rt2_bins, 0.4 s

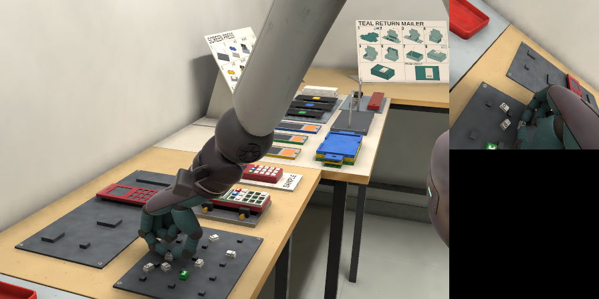R 503 130 2, 0 0 -100, 99 -12 0, 2, tips 17 33 107, 19 57 109, 7 44 74, -10 41 66, -21 39 60. Base. Camera 195 695 385, 35 -88 -31, -93 -37 1

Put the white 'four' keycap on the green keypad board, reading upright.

0 128 127 139 129 129 140 255 128 133 127 129 124 127 128 128 124 128 128 125 129 129 124 128 128 128
